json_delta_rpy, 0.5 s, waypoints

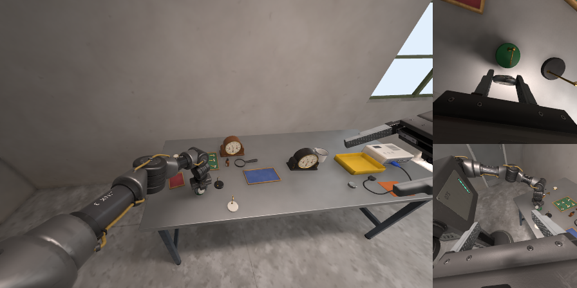R 362 -247 608, -3 86 -52, 100 3 -1, 110. L 645 167 64, 13 8 -99, 50 -87 0, 47. Base. Camera 137 11 788, 80 10 -60, 13 -99 0

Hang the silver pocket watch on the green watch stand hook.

{"right": {"position": {"x": 0.0, "y": -0.4, "z": -0.1}}, "left": {"position": {"x": 15.8, "y": 7.1, "z": -11.9}, "rotation": {"roll": 0.3, "pitch": -0.9, "yaw": 3.9}, "grip": 0.36}, "base": {"forward": -0.1, "left": 0.0, "turn_left": 0.0}}
